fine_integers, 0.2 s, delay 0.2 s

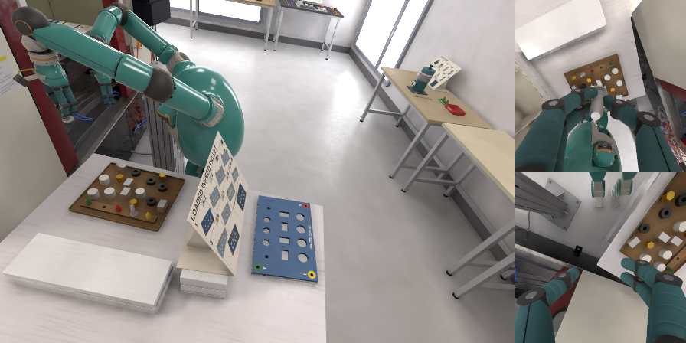R 386 -93 304, 0 -1 -100, 0 100 -1, 60, tips 0 -39 145, 12 38 147, -12 38 147. L 499 292 485, 0 0 -100, 53 -85 0, 5, tips 0 11 144, 12 -11 146, -12 -10 146. Base. Camera 353 1147 969, -41 -62 -67, -89 43 15
38558,-9323,30424,9,-31411,127,5967,0,-3924,14544,1152,3753,14665,-1151,3753,14665,49912,29241,48503,30182,8602,-18,476,0,1108,14430,1151,-1144,14639,-1152,-1012,14558,0,0,0

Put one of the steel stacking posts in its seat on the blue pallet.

38531,-9327,30401,8,-31409,128,6027,0,-3923,14595,1152,3789,14668,-1151,3789,14668,49907,29210,48498,30201,8614,-12,0,0,163,14050,1152,-282,14322,-1152,-344,14286,-214,115,123
